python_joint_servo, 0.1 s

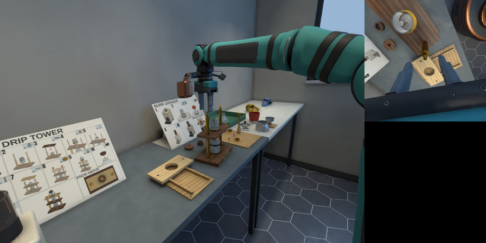R joints 28 1 85 0 95 -90, 589 -276 278, 0 0 -100, -89 46 0, 51. Camera 263 397 443, 54 -79 -29, -83 -55 -6
arm.servo_j([0.481, 0.009, 1.479, 0.000, 1.651, -1.575])
arm.gripper.move(0.051)

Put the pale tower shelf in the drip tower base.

arm.servo_j([0.417, 0.015, 1.487, 0.001, 1.638, -1.581])
arm.gripper.move(0.091)
